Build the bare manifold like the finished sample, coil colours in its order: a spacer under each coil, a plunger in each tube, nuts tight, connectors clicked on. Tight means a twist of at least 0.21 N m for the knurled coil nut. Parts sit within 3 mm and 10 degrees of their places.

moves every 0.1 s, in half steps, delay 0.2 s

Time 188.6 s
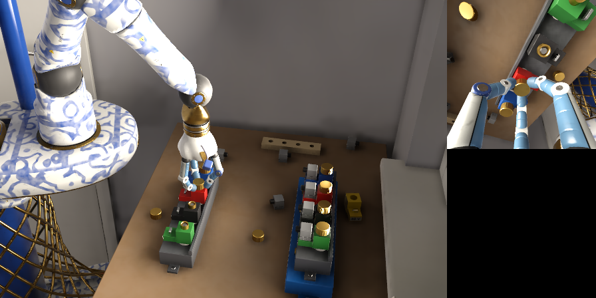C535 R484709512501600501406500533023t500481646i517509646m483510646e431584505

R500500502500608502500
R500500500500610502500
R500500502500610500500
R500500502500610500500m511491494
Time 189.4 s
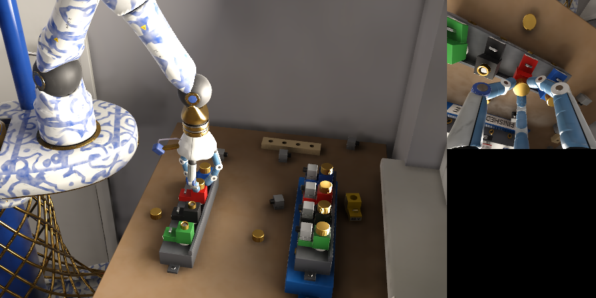C535 R484709512501600501536499593023t500481646i517509646m483510646e436580519

R502500501502610501500
R502500500502610501500
R500500500500608500500
R500500502500608500500
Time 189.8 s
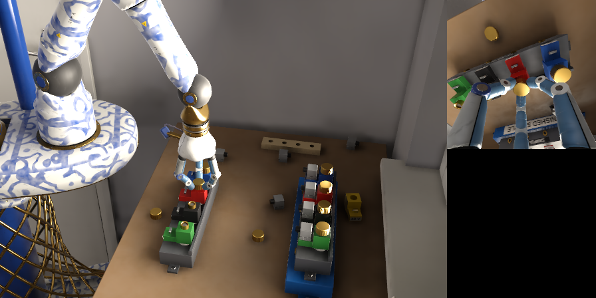C535 R484709512501600501592499538023t500481646i517509646m483509646e438579525

R500500502502610501500
R500500500502610501500
R500500500500608502500
R500500502500610502500
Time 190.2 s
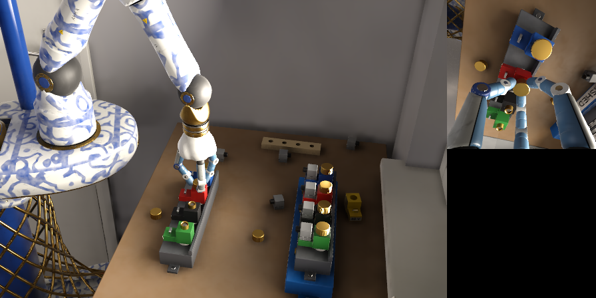C535 R484709512501600501591500460023t500481646i516509646m482509646e441579530

R500500502500610500500
R500500502500608500500
R500500500500608502500
R500502500500608502500
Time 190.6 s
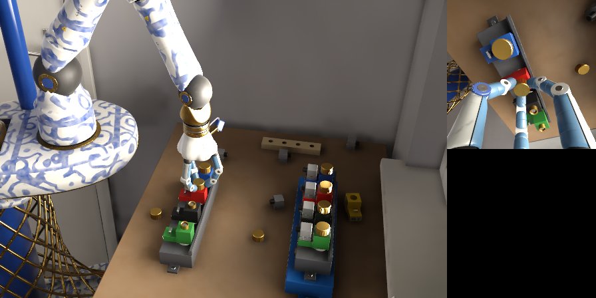C535 R484709512501600501535501406023t500481646i516510646m482510646e443579536

R500502502500610502500
R499500502500610502500
R499500502500610502500
R499502502500608500500
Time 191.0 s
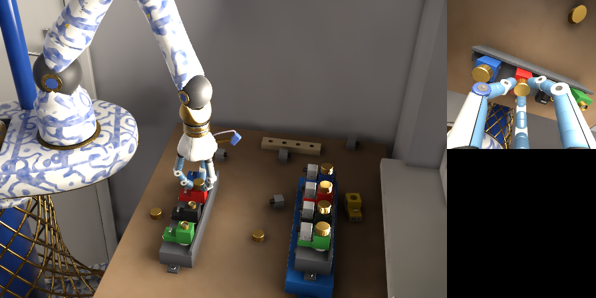C535 R484709512500600501457501410023t500482646i517510646m482510646e446580541

R499502502500606502500
R499502502502608501500
R499502502500610502500
R499502502500608502500
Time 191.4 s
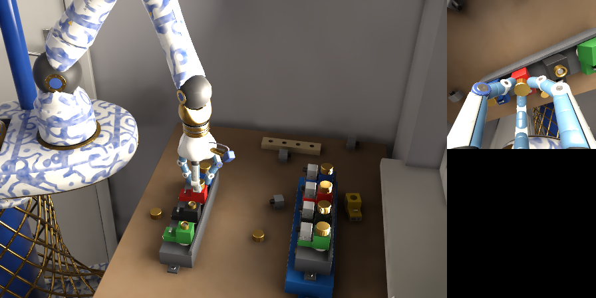C535 R484709512501600501405501468023t500481646i517509646m483510646e448582548

R499502502500610502500
R499502502502610501500
R499502502503602503500e522526544
R499502504500564502500
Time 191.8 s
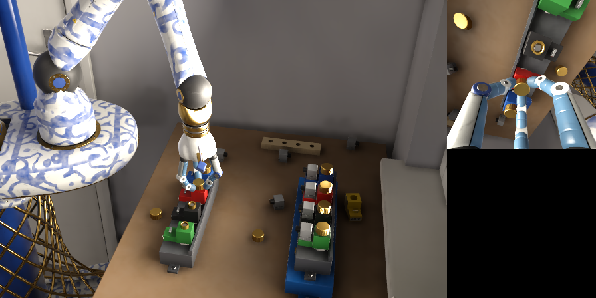C535 R484709511501600500411501546023t500481646i518509646m483510646e451585555

R501502504500522502500
hold
hold
R500500500500500500500
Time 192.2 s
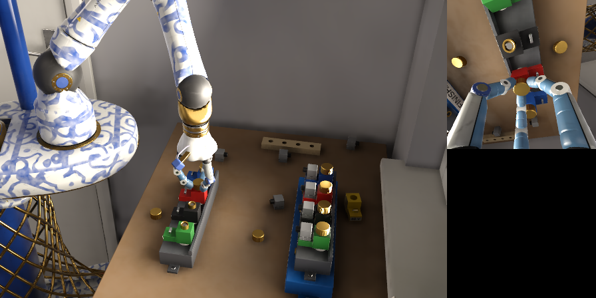C535 R484709511501600500444500583023t500481646i518509646m483509646e454589561

hold
hold
hold
R500500500500500500500
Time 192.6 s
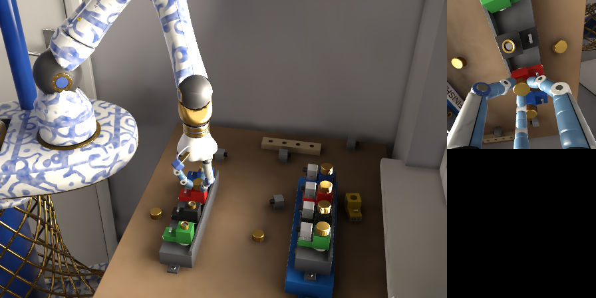C535 R484709511501600501444500583023t500481646i518509646m483510646e454589561

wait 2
Ri486494493m510491495
Rm510492495
Rt500505498i493497497m505496498
R501502504t500499500i501500500m501500500e504506507
R501502504500498500500m500501500e507510513
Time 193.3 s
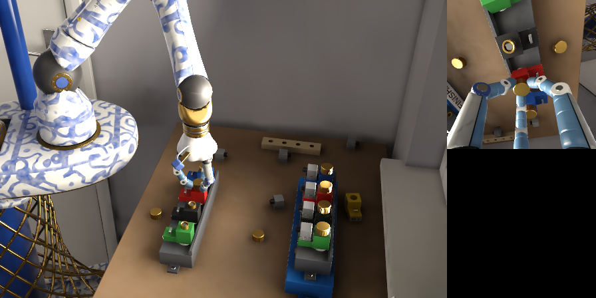C535 R484709511501600500444500583023t500481646i517509646m483510646e454589561

Rt500498500i501501500m499501500e507510513
R500502500500470500500t500499500i501501500m498501500
R498500500500428500500t500497500i502502500m497502500
R498498500500400498500t500497500i503502500
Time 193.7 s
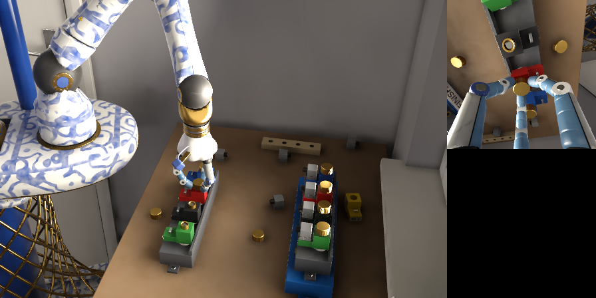C535 R484709512500600500442500582027t500478647i519510646m482510646e455590563

R498498500500390498500
R500498498500388498500m498501500
R501498498500390498500
R500498500500388498500
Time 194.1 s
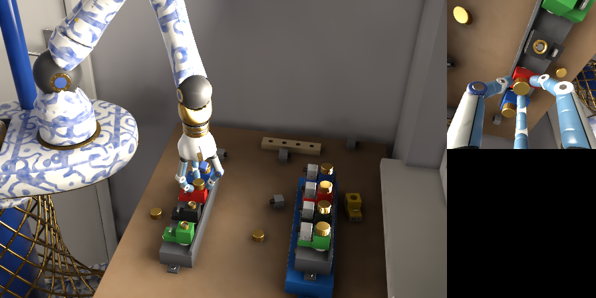C535 R484709512500600501403500523033t500475647i522512646m480512646e452586557

R500498500500390498500
R500500500500392498500m499500500
R500500500500390498500
R500498500500390498500
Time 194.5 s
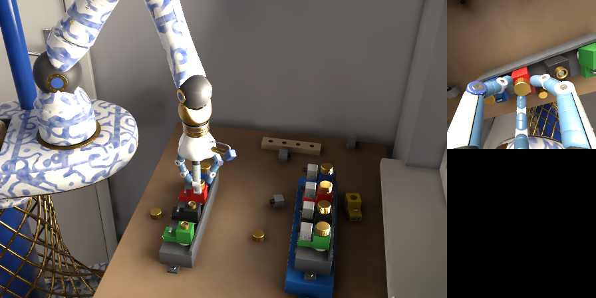C535 R484709512501600501417501444035t500475647i522512647m478513646e449583550

R500498500500390498500
R500500498500390498500
R500500498500390500500
R500498500500390500500
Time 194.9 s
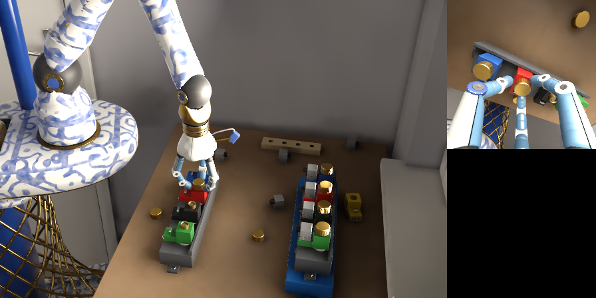C535 R484709512501600501483501401035t500475647i522512647m478512647e446581543

R500498500500390498500
R500500500500390498500
R500500500500392498500
R500500500500392498500
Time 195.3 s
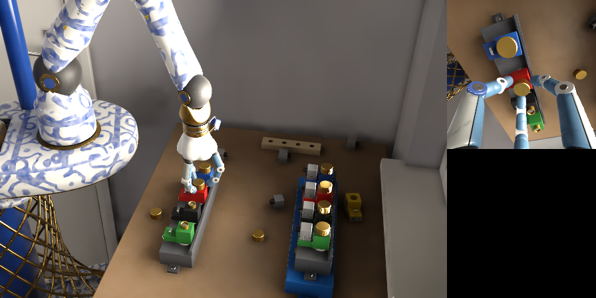C535 R484709512501600501561500421035t500475647i522512647m478512647e443579537

R500498500500390500500
R500500500498390500500
R500500500498392499500
R500500500500390498500
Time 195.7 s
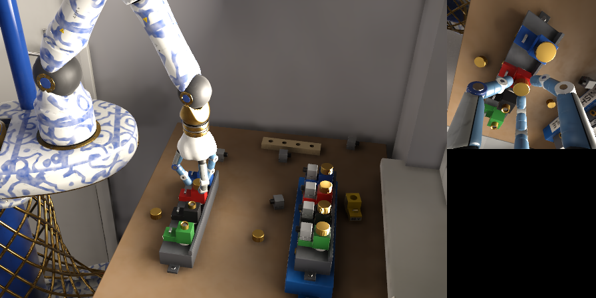C535 R484709512500600501599500489035t500475647i522512647m478512647e441579531

R500498498500390500500
R500500498500390500500
R500500500500390500500
R500500500500390498500
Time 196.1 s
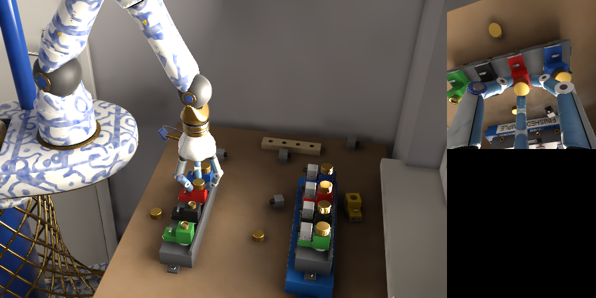C535 R484709512500600501576499565035t500475647i522512647m478512647e439579526

R500500500500390498500
R500500500500390498500
R500500500498392499500
R500500500498390499500
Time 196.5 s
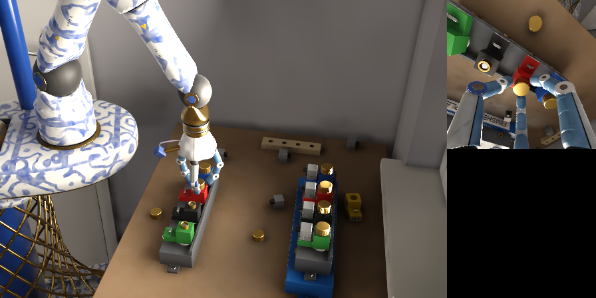C535 R484709512501600501505499600035t500475647i522512647m478512647e437580520

R498500500500390500500
R500498498500390500500
R500498498500390498500e484512461
R500500500500390498500
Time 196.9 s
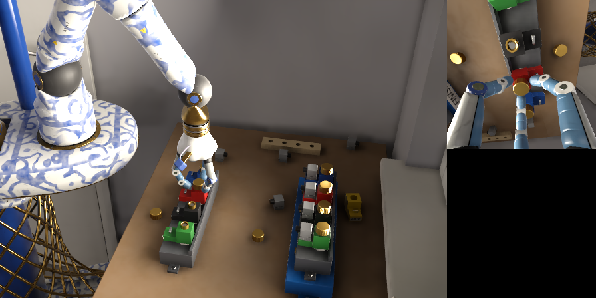C535 R484709512500600501431499572035t500475647i522512647m478512647e435581514

R498502500500390500500e478524440
R500500500500420500500e479526441
R501498498500462498500
hold
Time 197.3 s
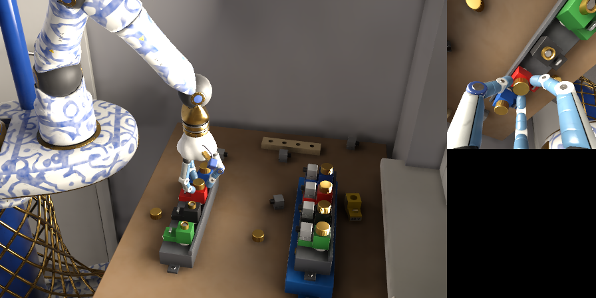C535 R484709512500600501400500501035t500475647i522512647m478512647e431584505

hold
Rt500501500i499500500
Rt500506500i496498500m504498500e498506492
hold
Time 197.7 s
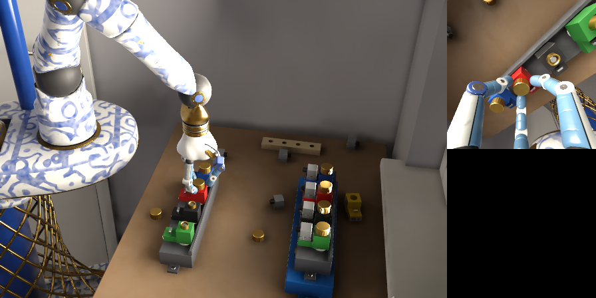C535 R484709512501600501400501492035t500475647i522512647m478512647e429586501

Rt500506500i496498500m504498500e497508486
Rt500501499i496498500m504498500
Rt500500499i496498500m505498500
R500500500500508500500i496498500m501500500
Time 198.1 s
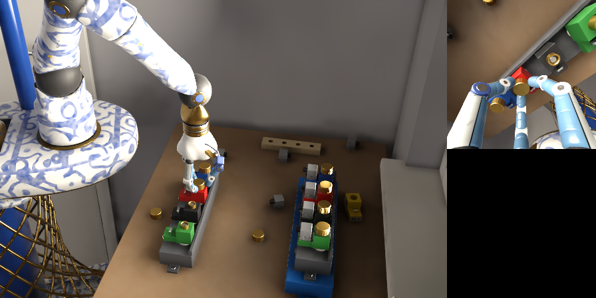C535 R484709512501600501400501493027t500480647i519510647m481511647e429587499

R500500500500546500500t500504499i497499499m503498499
R500500500500586502500t500509497i492496496m508495496
R500500502500604502500t500512495i488494493m513491493
R500500502500608500500t500512495i486493493m514490492
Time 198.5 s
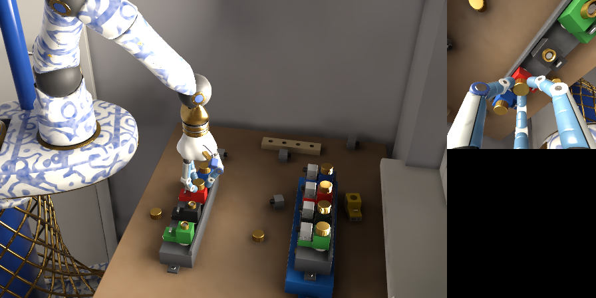C535 R484709512501600501401501515025t500479647i517509647m482511647e429586500

R500500500500612500500
R500498500502612500500
R500498500502610501500
R500498500500608502500
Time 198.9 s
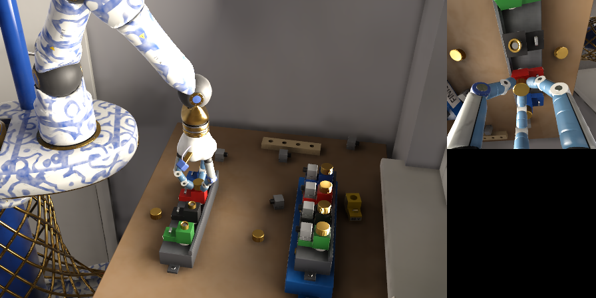C535 R484709512501600501443500582023t500481646i517509646m483511646e432583508

R500498502500610502500
R500498502500610500500
R500498500500610500500
R500498500500608502500
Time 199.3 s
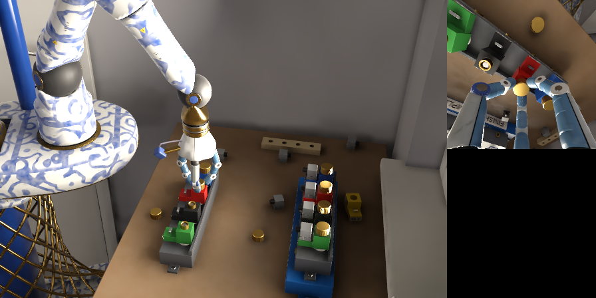C535 R484709512501600501521499598023t500481646i517509646m483511646e435581515

R502498500502610501500i486494493m512489493
R502498500502610501500
R500498500500610500500
R500498500500610500500
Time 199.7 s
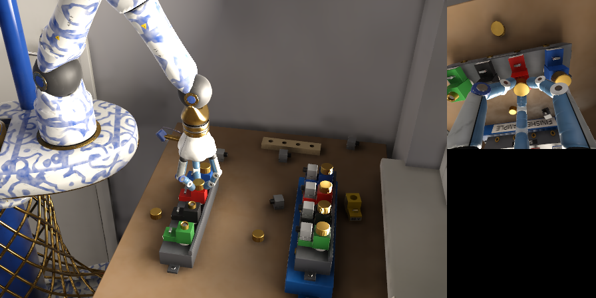C535 R484709512500600501585499553023t500481646i517509646m483510646e437580521

R500498500500612502500
R500498500500610502500
R500498500500608502500
R500498500500608500500
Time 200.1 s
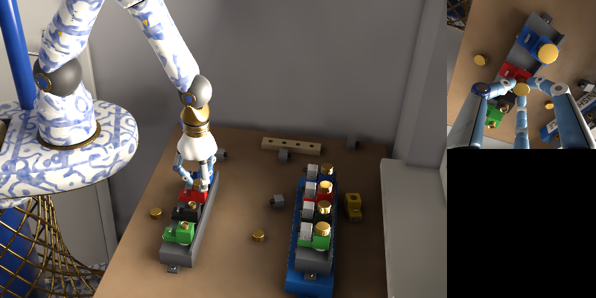C535 R484709512500600501594500465023t500481646i516509646m483510647e440579528

R500498500500610500500
R498498500500612500500
R498498500502610501500
R498498500502610501500
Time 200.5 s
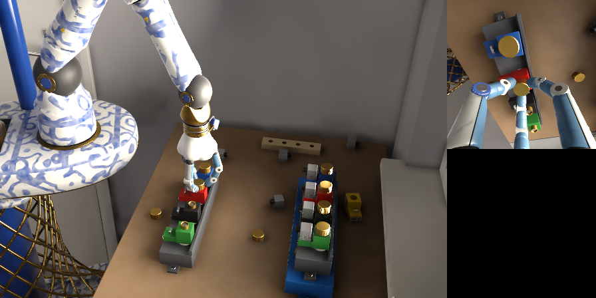C535 R484709512501600501548500412023t500481646i516509646m482510647e442579532

R498498500500610502500
R498498500500610502500
R499498502500610502500
R499500502500610502500
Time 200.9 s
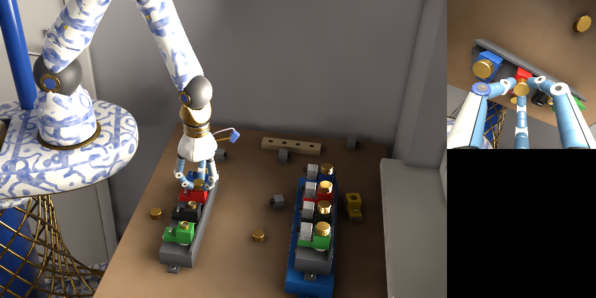C535 R484709512500600501469501405023t500481646i516509646m483510647e444580538

R499500502500610502500
R499498502500610502500
R499498502500608502500
R499500502500610502500
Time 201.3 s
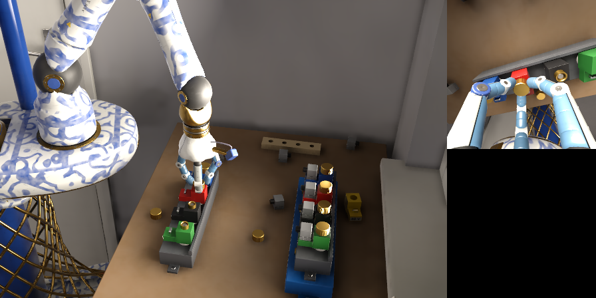C535 R484709511501600501410501457023t500481646i516509646m483510647e447581544

R499500504500610502500
R499500504500610502500
R499500504500608502500
R499500504500602502500e522526552
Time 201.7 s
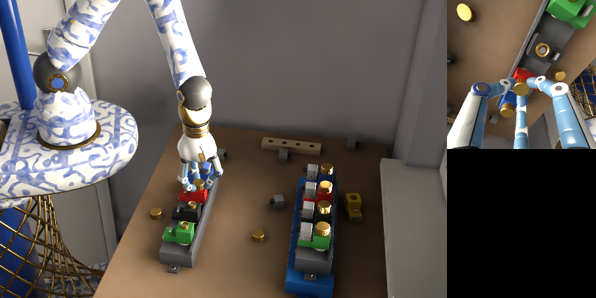C535 R484709511501600501407500536023t500481646i517509646m483510646e449583551

R499500502500566502500
R501500504500526502500
R500500502
hold
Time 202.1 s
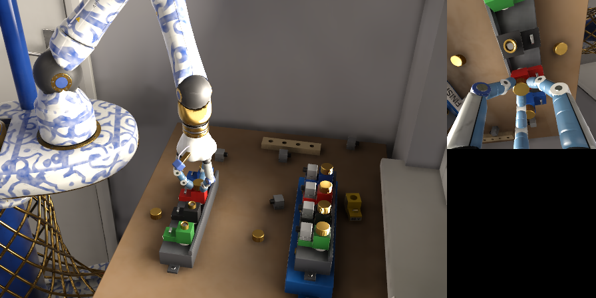C535 R484709511501600500443500582023t500480647i517509646m483510646e453587559

Rt500508497i489495495m509492495e501502506
Rt500503499i496498498m503497498
Rt500499500i501500500m499500500e505506511
Rt500499500i501501500m499501500e505508513
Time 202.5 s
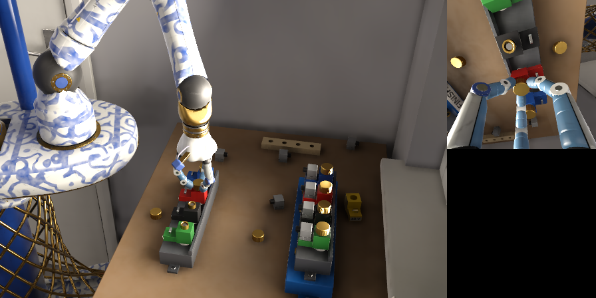C535 R484709511500600500443500582023t500480647i517509646m483510646e453588560

R500500502500490500500t500498500i501501500m498501500e504506509
R499500502500454500500t500498500i501501500m498501500e496496493
R498500500500414498500t500496499i503503499m496502500
R500500500500392498500t500496499i504503499
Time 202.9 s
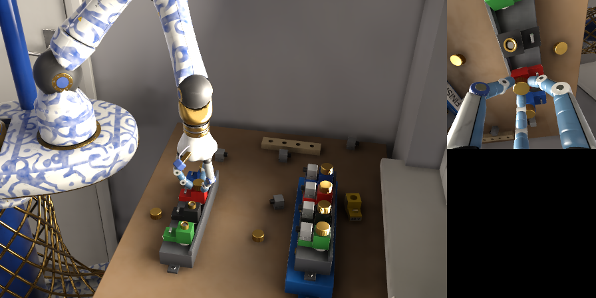C535 R484709512500600500438500578028t500478647i519510647m481511647e454589562

R500500500500388498500i503502500e482476455
R500500500500388498500t500499500m499501500
R500498500500390498500
R500498500500390498500
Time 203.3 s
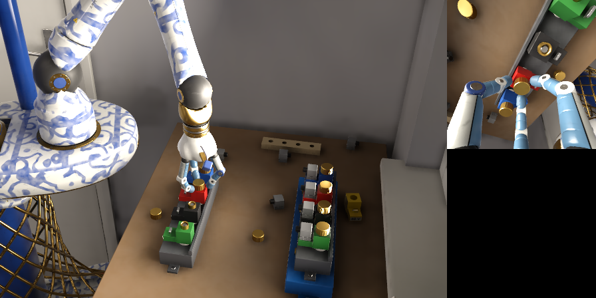C535 R484709512501600501401500513036t500473646i522513646m478512647e451585555

R500500500500390498500t500501500
R500500498500390498500
R500498498500390498500
R500498500500390500500
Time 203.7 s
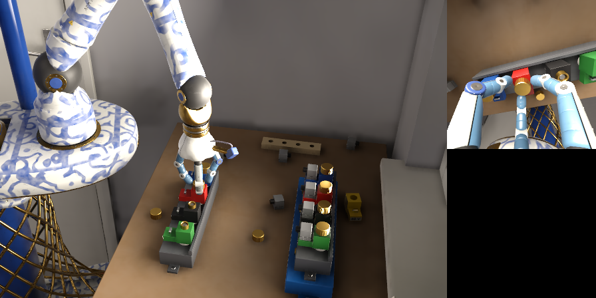C535 R484709512501600501423501437036t500474646i523513647m478513647e448582548

R500500500500392500500
R500500500500392498500
R500498500500392498500
R500498500500388498500
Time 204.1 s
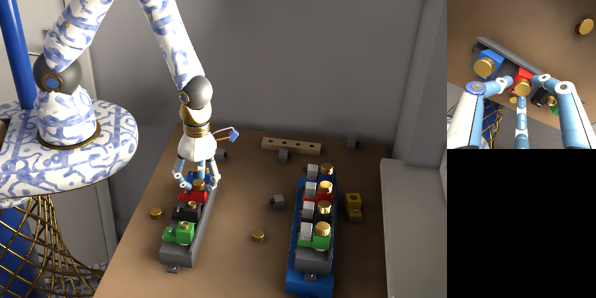C535 R484709512500600501493501400036t500475646i523513647m478513647e446580541

R500500500500390498500
R500500498500390498500
R500498500500390500500
R500498500500390500500
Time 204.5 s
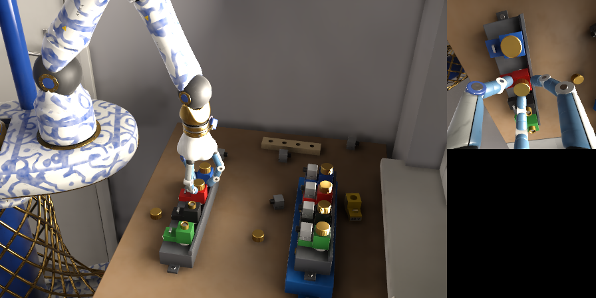C535 R484709512501600501568500427036t500475646i523513647m478513647e443579536

R500500500500390500500
R500500498500392498500
R500500500500390498500
R500500500500390498500
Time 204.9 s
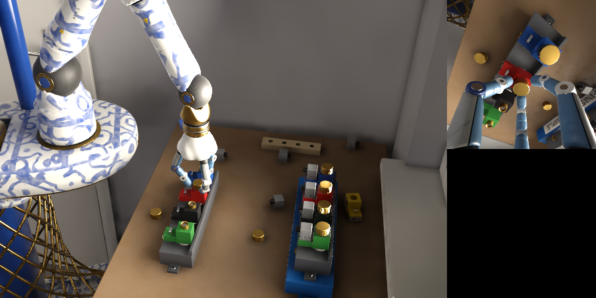C535 R484709512500600501600500499036t500475646i523513647m478513647e441579530

R500500500498392500500
R500500500498390500500
R500500500500388500500
R500498500500390498500
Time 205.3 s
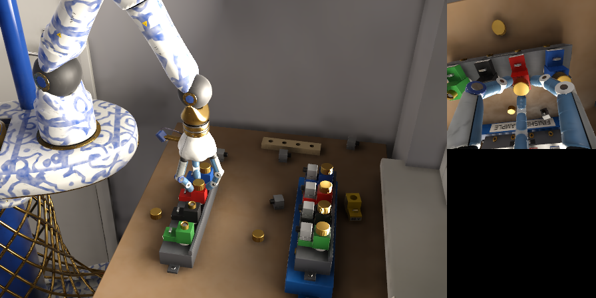C535 R484709512500600501570499572036t500475646i523513647m478513647e439579525

R500498500500390498500
R500500500500392500500
R500500498500392500500
R500500498500390498500
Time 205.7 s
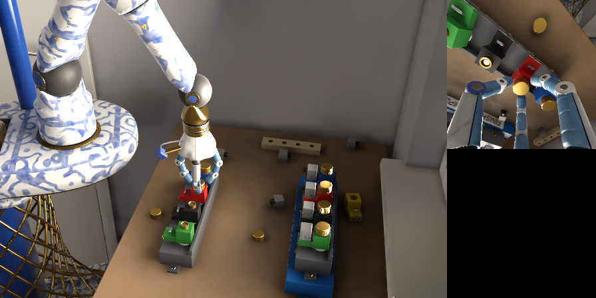C535 R484709512500600501495499600036t500475646i523513647m478513647e436580519

R498500500500388498500
R500500500500390500500
R500500500500392500500
R500500500500392498500e483516459
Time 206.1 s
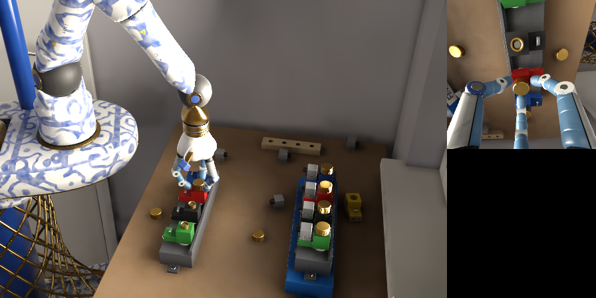C535 R484709512500600501424500565036t500475646i523513647m478513647e434581513

R498500500500398498500e477524442
R500500498500434500500
hold
hold
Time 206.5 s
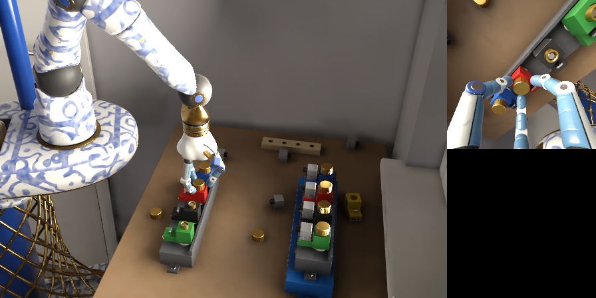C535 R484709512500600501400500495036t500475646i523513647m478513647e430585503

hold
Rt500502500i497499500m503499500e494504491
Rt500504500i495498500m504497500
Rt500504500m504497500
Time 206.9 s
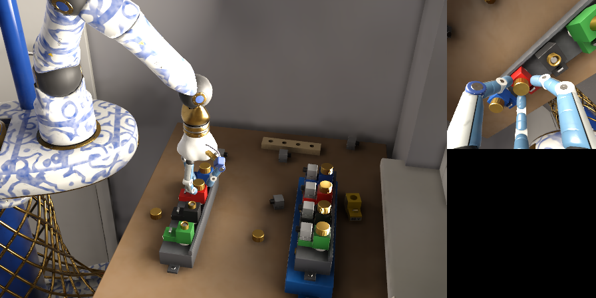C535 R484709512500600501400500491036t500475646i523513647m478513647e430586501

Rt500504500i495497500m504497500
Rt500504500i496497500m505498500
R500500500500508500500t500499500i496497500m501500500
R500500500500546500500t500502499i497498498m504498498
